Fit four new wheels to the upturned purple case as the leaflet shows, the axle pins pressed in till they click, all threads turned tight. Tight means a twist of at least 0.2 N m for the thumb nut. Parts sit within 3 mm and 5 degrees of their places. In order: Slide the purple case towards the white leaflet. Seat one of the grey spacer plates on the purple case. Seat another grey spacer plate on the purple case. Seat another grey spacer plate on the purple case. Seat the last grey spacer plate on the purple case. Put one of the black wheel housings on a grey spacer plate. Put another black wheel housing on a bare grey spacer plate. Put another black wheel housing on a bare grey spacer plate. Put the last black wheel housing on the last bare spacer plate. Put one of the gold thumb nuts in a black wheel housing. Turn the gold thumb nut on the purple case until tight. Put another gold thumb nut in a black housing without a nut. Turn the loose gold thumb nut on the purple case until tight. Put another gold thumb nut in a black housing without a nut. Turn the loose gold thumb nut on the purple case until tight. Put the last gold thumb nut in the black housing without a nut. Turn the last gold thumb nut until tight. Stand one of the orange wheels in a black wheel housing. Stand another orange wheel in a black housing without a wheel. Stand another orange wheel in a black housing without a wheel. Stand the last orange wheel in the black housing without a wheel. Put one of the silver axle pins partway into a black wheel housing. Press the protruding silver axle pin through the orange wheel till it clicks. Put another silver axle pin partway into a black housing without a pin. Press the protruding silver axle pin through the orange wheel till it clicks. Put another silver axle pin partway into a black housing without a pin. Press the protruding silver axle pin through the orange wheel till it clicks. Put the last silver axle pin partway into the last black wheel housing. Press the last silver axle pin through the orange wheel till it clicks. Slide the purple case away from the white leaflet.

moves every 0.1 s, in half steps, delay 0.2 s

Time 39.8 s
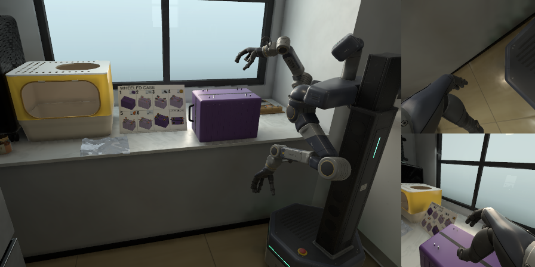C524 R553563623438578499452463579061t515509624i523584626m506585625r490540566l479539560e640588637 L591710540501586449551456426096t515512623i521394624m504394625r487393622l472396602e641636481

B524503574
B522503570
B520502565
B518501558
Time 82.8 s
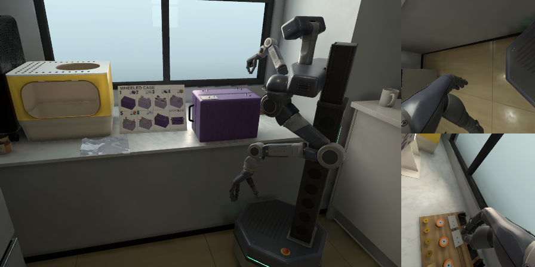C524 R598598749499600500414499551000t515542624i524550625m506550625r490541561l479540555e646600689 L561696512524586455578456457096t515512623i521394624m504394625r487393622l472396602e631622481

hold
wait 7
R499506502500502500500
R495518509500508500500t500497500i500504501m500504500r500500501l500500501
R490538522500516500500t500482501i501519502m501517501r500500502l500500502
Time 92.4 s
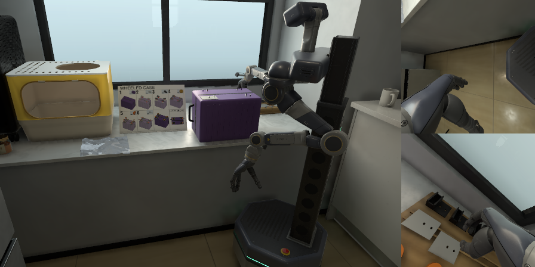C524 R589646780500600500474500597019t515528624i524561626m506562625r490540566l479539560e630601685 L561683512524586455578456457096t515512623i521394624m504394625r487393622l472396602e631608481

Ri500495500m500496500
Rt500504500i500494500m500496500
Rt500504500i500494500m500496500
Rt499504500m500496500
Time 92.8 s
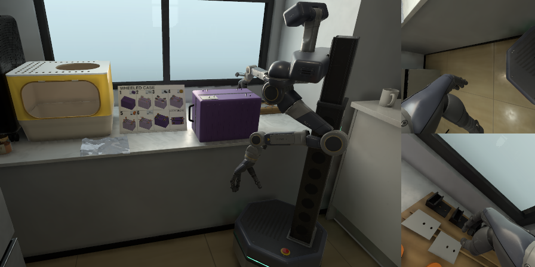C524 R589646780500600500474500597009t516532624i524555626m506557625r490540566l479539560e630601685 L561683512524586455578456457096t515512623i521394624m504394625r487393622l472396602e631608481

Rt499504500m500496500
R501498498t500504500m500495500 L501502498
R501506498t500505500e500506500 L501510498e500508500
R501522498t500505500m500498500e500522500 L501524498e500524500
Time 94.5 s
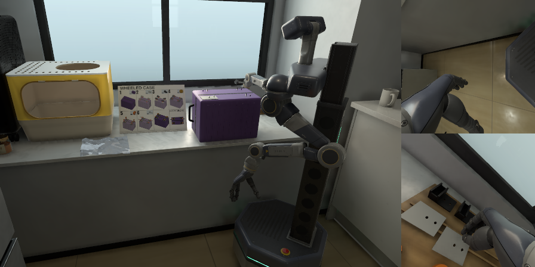C524 R589660780500600500474500597000t515541624i524550625m506550625r490541561l478540555e630615685 L561696512524586455578456457096t515512623i521394624m504394625r487393622l472396602e631622481

R500508488t500466500i500533500m500535500r499501503
R501510487i499521499r500500502l500499503
R501510487i499513498r500500502
R501506491
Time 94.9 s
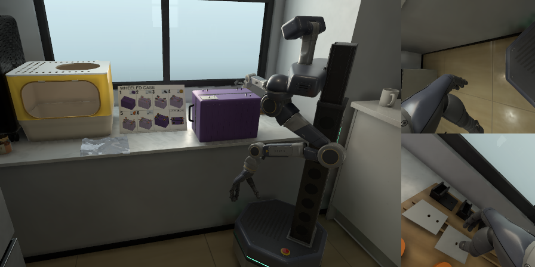C524 R589662778500600500474500597052t515513625i525580627m507581627r490541564l479539558e632618683 L561696512524586455578456457096t515512623i521394624m504394625r487393622l472396602e631622481

R499502495r500499501
R500500496r500499501
hold
R501498498
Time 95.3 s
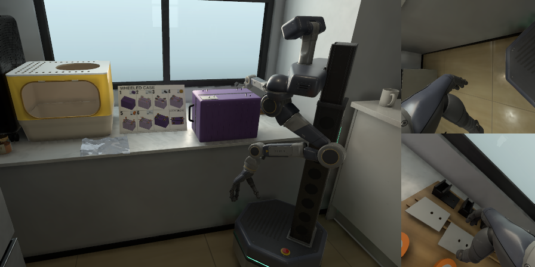C524 R589664777500600500474500597068t515505625i524588625m506588626r490541566l479539559e632619683 L561696512524586455578456457096t515512623i521394624m504394625r487393622l472396602e631622481

hold
hold
R499504497
R501512498
R501518498
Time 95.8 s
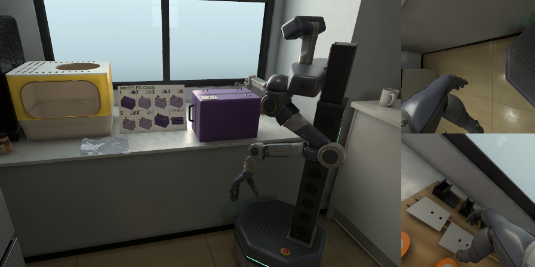C524 R589664777500600500474500597068t515505625i524588625m506588626r490540566l479539559e632619683 L561696512524586455578456457096t515512623i521394624m504394625r487393622l472396602e631622481

R499520497
R499516497
R501512498
R501508498
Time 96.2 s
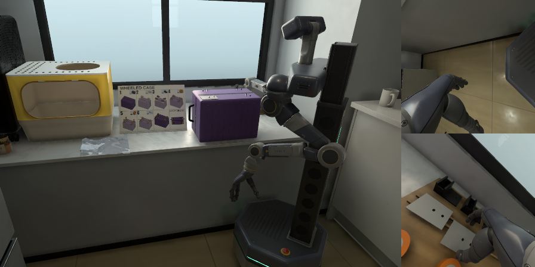C524 R588669777500600500474500597068t515505625i524588625m506588626r490540566l479539559e631620682 L561696512524586455578456457096t515512623i521394624m504394625r487393622l472396602e631622481

R500506500
R499502502
R498498503
R499496506
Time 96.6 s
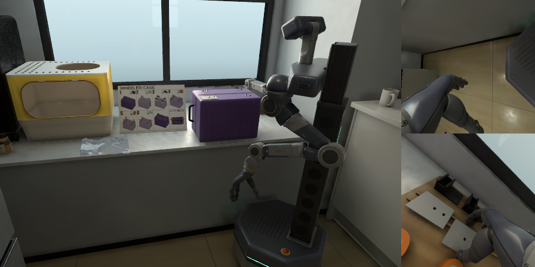C524 R588670777500600500474500597068t515505625i524588625m506588626r490540566l479539559e631620682 L561696512524586455578456457096t515512623i521394624m504394625r487393622l472396602e631622481

R498496508
R498498508
R498498508
R499498509
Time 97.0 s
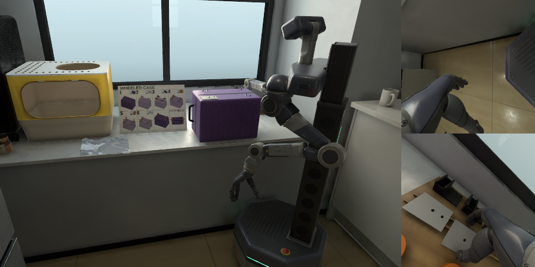C524 R588670780500600500474500597068t515505625i524588625m506588626r490540566l479539559e628617683 L561696512524586455578456457096t515512623i521394624m504394625r487393622l472396602e631622481

R498498508
R497498505
hold
R502498497
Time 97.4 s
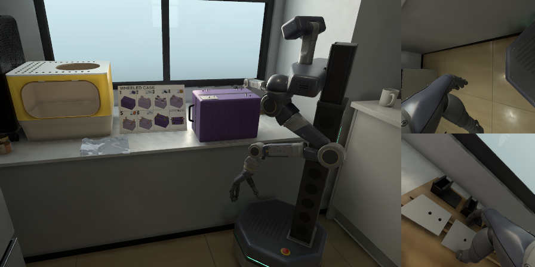C524 R587670781500600500474500597068t515505625i524588625m506588626r490540566l479539559e626613685 L561696512524586455578456457096t515512623i521394624m504394625r487393622l472396602e631622481

R504496493
R504498489
R503498488
R503498490499498502500
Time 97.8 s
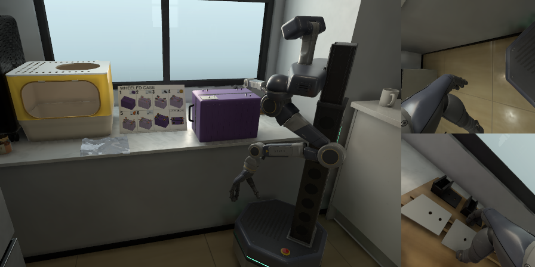C524 R588670780500600500474500597068t515505625i524588625m506588626r490540566l479539559e627616684 L561696512524586455578456457096t515512623i521394624m504394625r487393622l472396602e631622481

R504496493
R501496494
hold
hold
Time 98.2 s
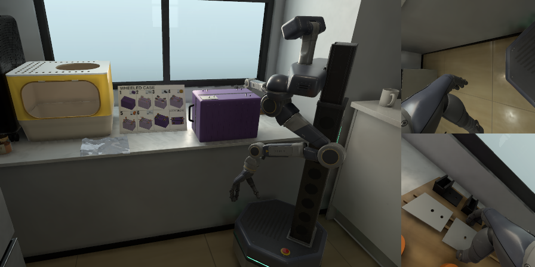C524 R588670779500600500473500596068t515505625i524588625m506588626r490540566l479539559e629618683 L561696512524586455578456457096t515512623i521394624m504394625r487393622l472396602e631622481

hold
hold
R500498496
R502496492
R503496490
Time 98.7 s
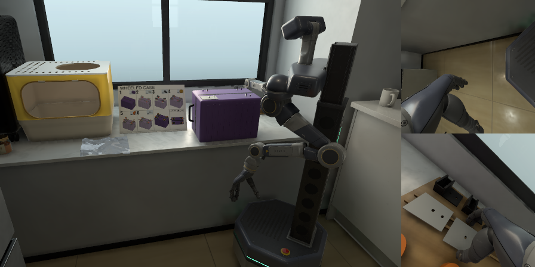C524 R588670779500600500473500596068t515505625i524588625m506588626r490540566l479539559e629618683 L561696512524586455578456457096t515512623i521394624m504394625r487393622l472396602e631622481

R502498492503502499500
hold
R502498497500500500500
hold
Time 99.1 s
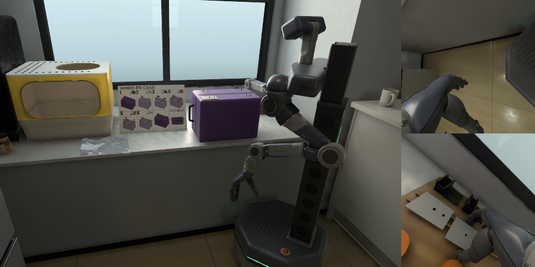C524 R588670777500600501474499597068t515505625i524588625m506588626r490540566l479539559e631621682 L561696512524586455578456457096t515512623i521394624m504394625r487393622l472396602e631622481

hold
hold
Rt500504500i500495500m500495500
hold
Rt500504500i500495500m500495500
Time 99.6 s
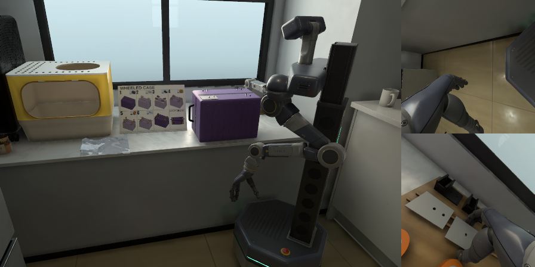C524 R588670777500600500474500596066t515506625i524587625m506587626r490540566l479539559e631621682 L561696512524586455578456457096t515512623i521394624m504394625r487393622l472396602e631622481

Rt500504500i500495500m500495500
Rt500504500i500495500m500495500
Rt500499500i500499500m500499500
Rt500505500i500499500m500498499r500500499
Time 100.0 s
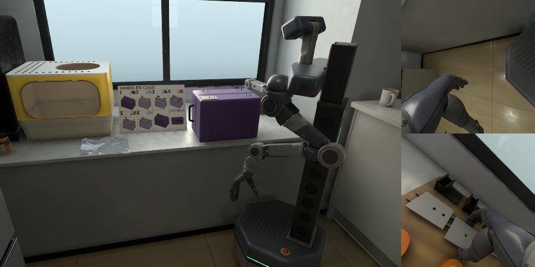C524 R588670777500600500474500596057t515509625i524581626m506581626r490540566l479539559e631621682 L561696512524586455578456457096t515512623i521394624m504394625r487393622l472396602e631622481

Rt501512499i499496499m500496498r500500497l500501498
Rt501516498i499494499m500493498l501500497
Rt501515499r500500497l501500497
Rt500515499i500492500m500491499r500500497l501501498
R501494498r500500497l500500498
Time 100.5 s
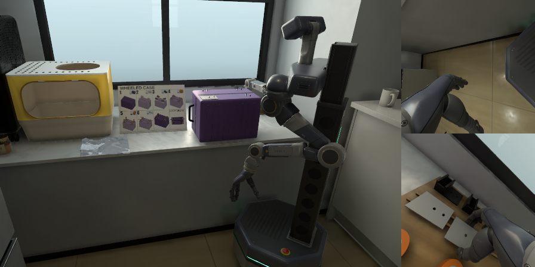C524 R588670777500600500474500596056t515511624i523581625m506581625r490540563l479539557e631621682 L561696512524586455578456457096t515512623i521394624m504394625r487393622l472396602e631622481

R501490498r500500497l500500498
R501486498
R499478497r500501497l500501498
R498468499
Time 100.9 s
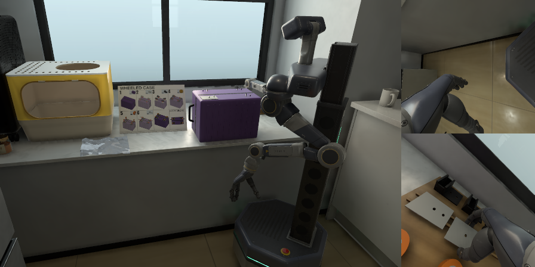C524 R588669777500600500474500596055t515510624i524580626m506580625r490540560l479540554e631620682 L561696512524586455578456457096t515512623i521394624m504394625r487393622l472396602e631622481

R500464500
R501466498r499501498l500501498
R502476497
hold
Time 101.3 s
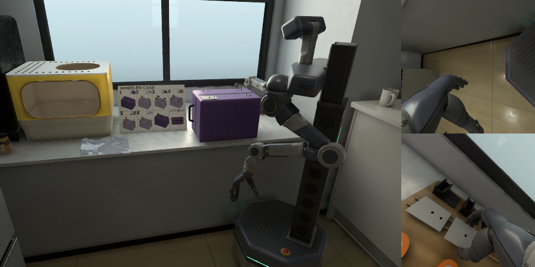C524 R588663778500600501474499596055t515510624i524580626m506580625r490541557l479541553e632619683 L561696512524586455578456457096t515512623i521394624m504394625r487393622l472396602e631622481

R499496497r500502499
hold
hold
R501494498 L501496498
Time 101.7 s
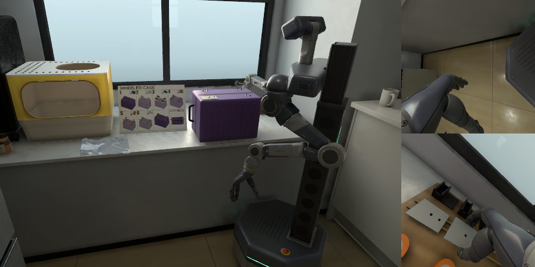C524 R588661777500600500474499596055t515510624i524580626m506580625r490543556l478541551e632619683 L561696512524586455578456457096t515512623i521394624m504394625r487393622l472396602e631622481

R501484498e503482502 L501486498e499488502
R501468498e503466502 L499472497e499472502
R501454498e500458500 L498458499e498460499
R501444498e499456502 L501448498e501456498
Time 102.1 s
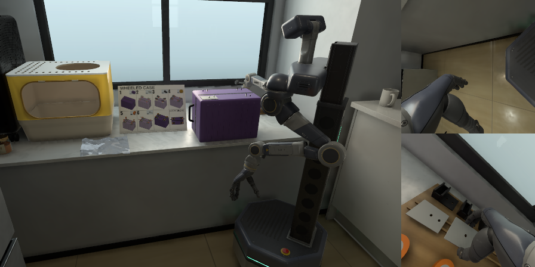C524 R588657777500600500474500596055t515510624i524580626m506580625r490543556l478541551e632615683 L561692512524586455578456457096t515512623i521394624m504394625r487393622l472396602e631619481

R499450497e499458502 L501452498e500458500
R501456498e500460500 L501460498e500462500
R501460498e500462500 L501464498e499464502
R501460498t502516498e500462500 L501464498e500464500
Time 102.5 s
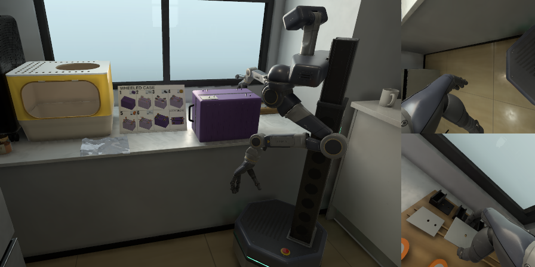C524 R588648777500600500474500596055t515510624i524580626m506580625r490543556l478541551e632606683 L561683512524586455579456457096t515512623i521394624m504394625r487393622l472396602e631609481

R499462497e500462500 L501464498e498464499
R500462496e500462500 L501464498e498464499
R502460497e500462500 L501462498e499462502
R501462498e498460499 L499464497e499462502
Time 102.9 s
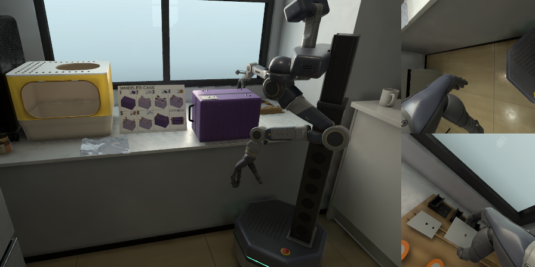C524 R588640777500600500474500596055t516510624i524581626m506580625r490543556l478541551e632598683 L561675512524586455578456457096t515512623i521394624m504394625r487393622l472396602e631601481

R501472498e498464499 L499474497e496466502
R501486498
hold
hold
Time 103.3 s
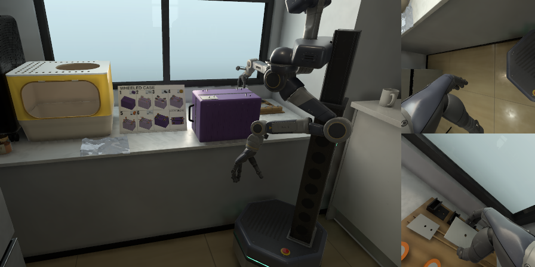C524 R589634777500600500474500596055t516510624i524581626m506580625r490543556l478541551e632591683 L561669512524586455578456457096t515512623i521394624m504394625r487393622l472396602e631594481

R499494497t500515499m500492499
hold
R502494497
R500480496
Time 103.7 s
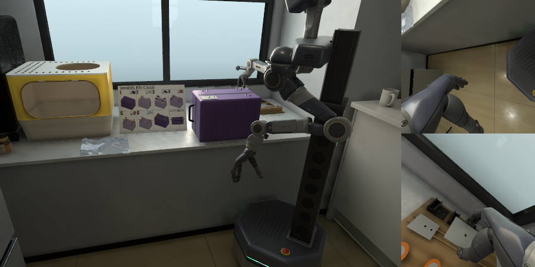C524 R588634777500600500474499596055t516510624i524581626m507580626r490543556l478541551e632591683 L561669512524586455578456457096t515512623i521394624m504394625r487393622l472396602e631595481

R500458493
R499426486
R501400475 L501500498
R499388462
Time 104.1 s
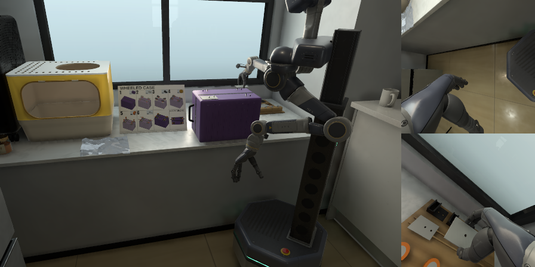C524 R588626776500600501474499596055t516510624i524581626m507580626r490543556l478541551e634590684 L561669512524586455578456457096t515512623i521394624m504394625r487393622l472396602e631595481

R497388450
R496394435
R494400424e513488505
R491410413e511488504
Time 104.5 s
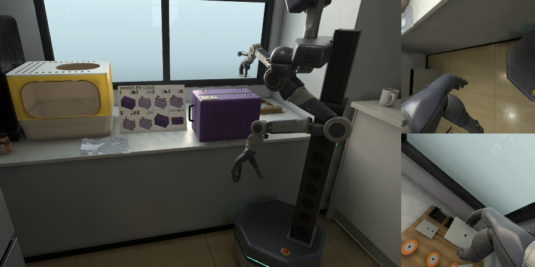C524 R588602766500600501474499596055t516510624i524581626m507580626r490543556l478541551e636588685 L561669512524586455578456457096t515512623i521394624m504394625r487393622l472396602e631595481

R486418406
R481428398497500501500
R477436393
R472442390
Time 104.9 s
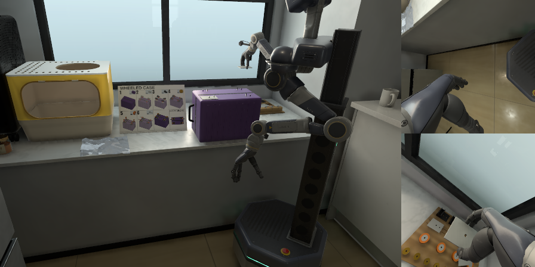C524 R584583744499600501474498597055t516510624i524581626m507580626r490543556l478541551e637587685 L561669512524586455578456457096t515512623i521394624m504394625r487393622l472396602e631594481

R468448388e474484505
R459456388499500502500e498458515
R454462389e535414528
R453472391e533394527
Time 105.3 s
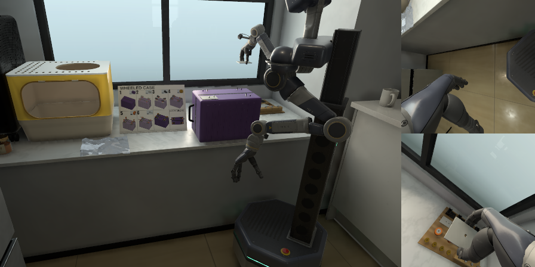C524 R578574723498600502474498597055t516510624i524581626m507580626r490543556l478541551e634582687 L561669512524586455578456457096t515512623i521394624m504394625r487393622l472396602e631595481

R449480393e510394518
R440486397497502501500e481404509
R432492402e457414502 Le500498500
R425498407e447414495
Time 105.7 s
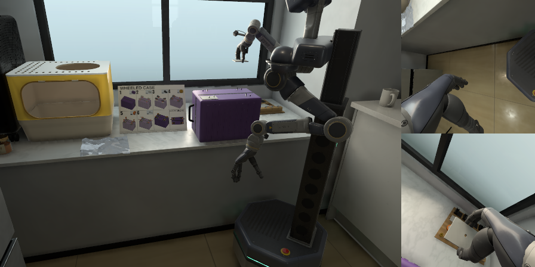C524 R566569701499600502475498597055t515510624i524581626m507580626r490543556l478541551e637561691 L561669512524586455578456457096t515512623i521394624m504394625r487393622l472396602e631594481

R422502412e436418486
R419508417e424436479
R412514420e415448471
R407522429499500502500e412458464
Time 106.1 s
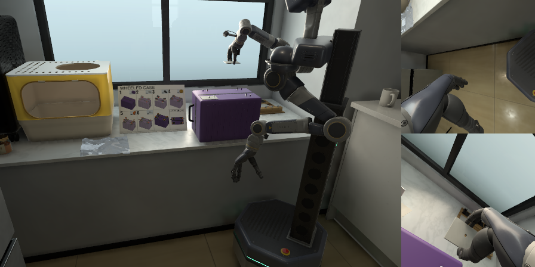C524 R547571680499600501475498597055t515510624i524581626m507580626r490543556l478541551e623544688 L561669512524586455578456457096t515512623i521394624m504394625r487393622l472396602e631594481

R408528436e416460457
R408538443e417482456
R410546452e415508455
R417558460
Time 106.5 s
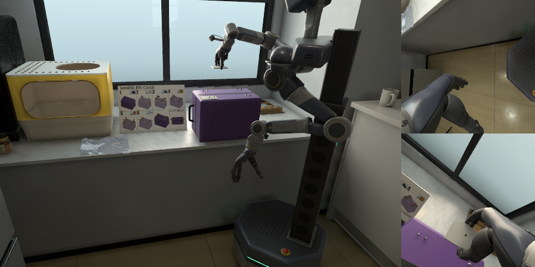C524 R529577668499600501476499597055t515510624i524581626m507580626r490543556l478541551e604536679 L561669512524586455578456457096t515512623i521394624m504394625r487393622l472396602e631594481

R424568467501502503500
R444574476
R464574486
R483562493e483534493
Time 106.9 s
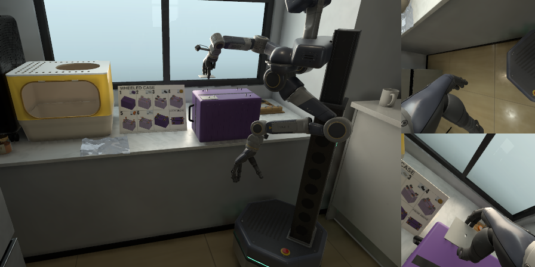C524 R512591660498600501477498597055t515510624i524581626m507580626r490543556l478541551e589544671 L561669512524586455578456457096t515512623i521394624m504394625r487393622l472396602e631594481

R495546497e496522500
R500526500e501514503
R503514499e500504500
Re502502501
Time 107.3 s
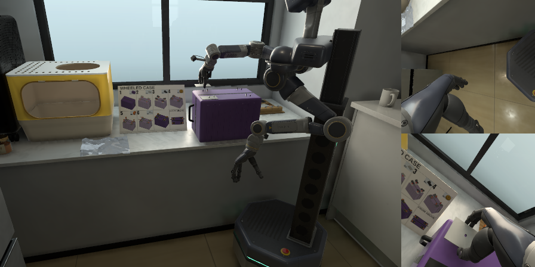C524 R509602659498600501477498597055t515510624i524581626m507580626r490543556l478541551e586550670 L561669512524586455578456457096t515512623i521394624m504394625r487393622l472396602e631594481

R503500499
hold
hold
hold
hold
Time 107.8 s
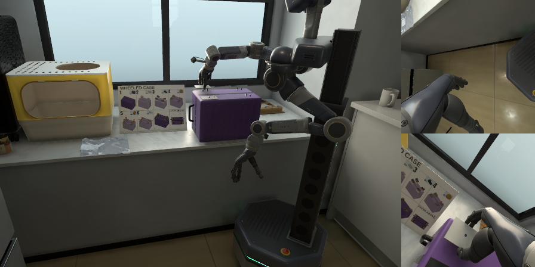C524 R509603659498600501477498597055t515510624i524581626m507580626r490543556l478541551e586550670 L561669512524586455578456457096t515512623i521394624m504394625r487393622l472396602e631594481

hold
R504498500
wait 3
R502502501500498500500
R502506501499498497500
R503508499
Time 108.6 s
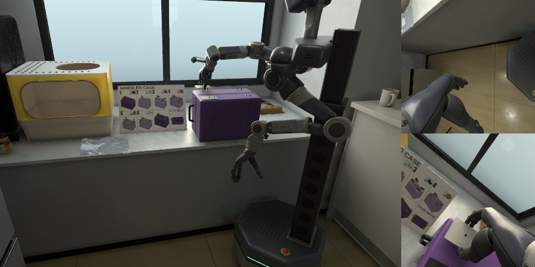C524 R510603660498600501476498597055t515510624i524581626m507580626r490543556l478541551e587550670 L561669512524586455578456457096t515512623i521394624m504394625r487393622l472396602e631594481

R501506498501498498500
R501504498
R503502499500500500500
R503502499
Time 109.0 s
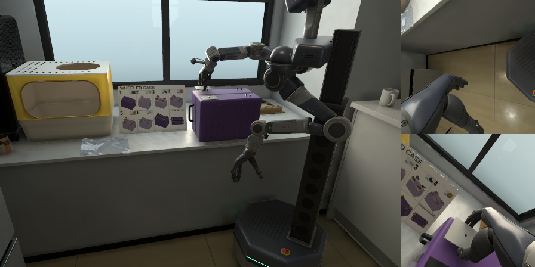C524 R510604660499600501475498597055t515510624i524581626m507580626r490543556l478541551e586551670 L561669512524586455578456457096t515512623i521394624m504394625r487393622l472396602e631594481

R503502499
R502502501
R502502501
hold
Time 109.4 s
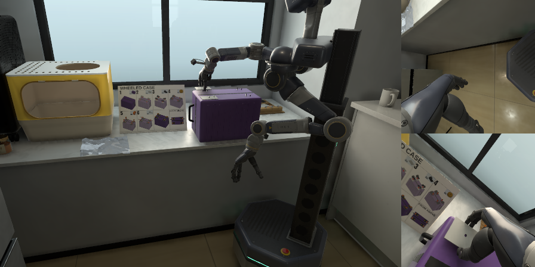C524 R510605660499600501475499597055t515510624i524581626m507580626r490543556l478541551e586551670 L561669512524586455578456457096t515512623i521394624m504394625r487393622l472396602e631594481

R503500499
hold
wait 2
R501504498
R501508498
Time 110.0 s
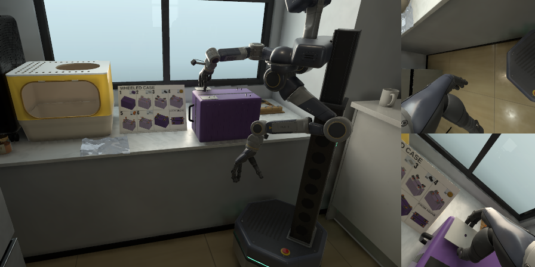C524 R510606660499600501475499597055t515510624i524581626m507580626r490543556l478541551e586552670 L561669512524586455578456457096t515512623i521394624m504394625r487393622l472396602e631594481

R503506499
R503504499
Rt499516498m499492498
hold
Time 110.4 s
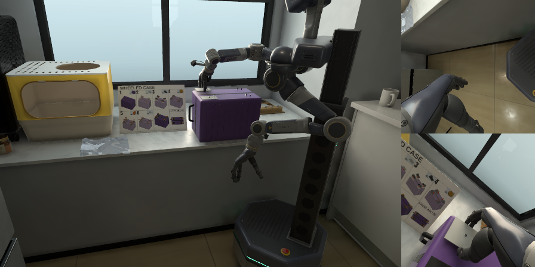C524 R510607660499600501475499597055t515510624i524581626m507580626r490543556l478541551e586552670 L561669512524586455578456457096t515512623i521394624m504394625r487393622l472396602e631594481

hold
Rt500508500i500496500m500496500
R502498501499500502500t501500500i500499500m501500500
Rt501498500i500501500m500501500
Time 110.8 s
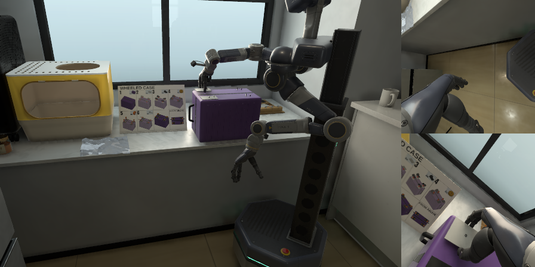C524 R510607660499600501475499597056t514510624i524581626m506581626r490543556l478541551e586553670 L561669512524586455578456457096t515512623i521394624m504394625r487393622l472396602e631594481

R503498499t501498500i500503500m500503500
R503496499t500497500i500504500m500504500
R503490499501500498500t500495500i500506500m500507500r500499502l500499501
R503480499t500497500m500505500r500496503l501497503
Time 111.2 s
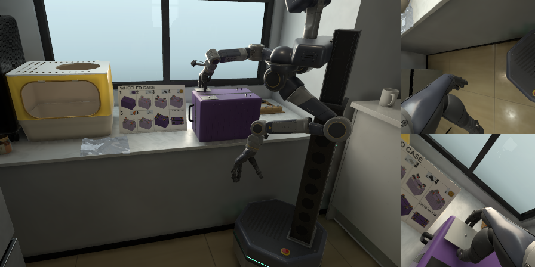C524 R510607660499600501475499597062t515507624i524584626m506584626r490543556l478541551e586553670 L561669512524586455578456457096t515512623i521394624m504394625r487393622l472396602e631594481

R501468498t500499500r500499505l501498505e501482498
R506458506t500501500r500499504e506472501
R510456518r500501505
R523466544m500500499r500499505l500500502
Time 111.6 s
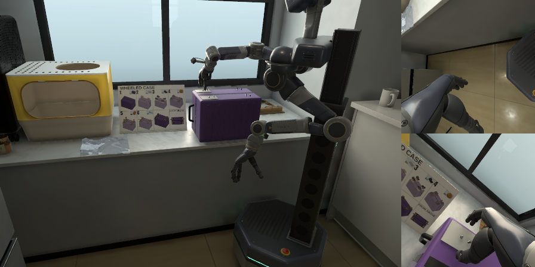C524 R510600661499600501475499597069t515505624i524588626m506589626r490541561l479539556e587549670 L561669512524586455578456457096t515512623i521394624m504394625r487393622l472396602e631594481

R534480571
R546492592r500500502l500500502e563492547
R550498599r500500501e570496546
R551500602l500500502e572502543
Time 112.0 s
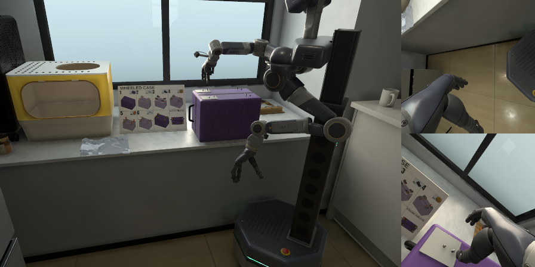C524 R516596674499600501475499597068t515505624i524588626m506588625r490540565l478539558e596546677 L561669512524586455578456457096t515512623i521394624m504394625r487393622l472396602e631594481

R549500601500498500500e569504536
R549500601e568504531
R549502601e566508525
R551500602500500500500e561504519
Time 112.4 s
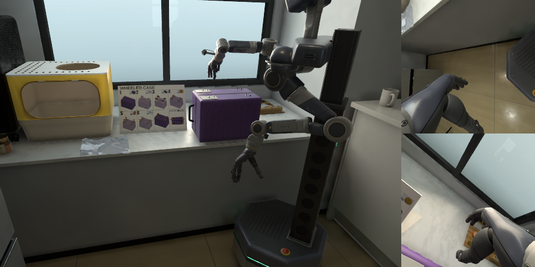C524 R527596697500600501474499597068t515505624i524588626m506588625r490540566l478539559e612547686 L561669512524586455578456457096t515512623i521394624m504394625r487393622l472396602e631594481

R551500602e554504515
R550498604500500500500e548508512
R550500604e543508509
R551500602500500500500
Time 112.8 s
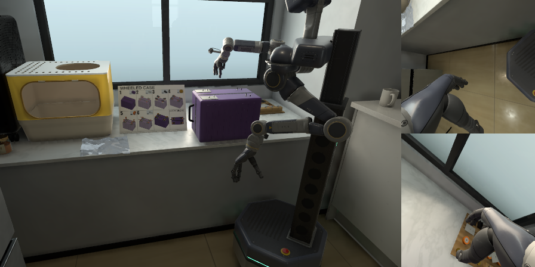C524 R538597719500600500474500597068t515505624i524588626m506588625r490540566l478539559e624548689 L561669512524586455578456457096t515512623i521394624m504394625r487393622l472396602e631594481

R550500599
R549500598
R548500600e511508502
R548500600e503506499
